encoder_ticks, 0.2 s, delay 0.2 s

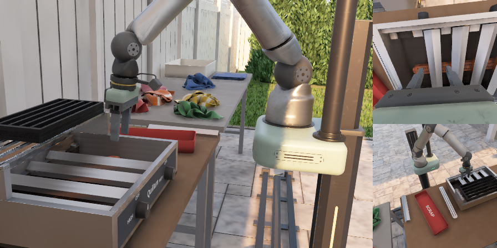R joints -30 35 11 98 -14 44 49, 482 332 152, 9 0 -100, 1 100 0, 58. Torso joints 573. Camera 111 1259 441, 20 -95 -26, -98 -21 3
1703,2446,2170,3163,1893,2553,2607,58,573

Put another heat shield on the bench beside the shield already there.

1724,2556,2155,3067,1884,2534,2572,58,573
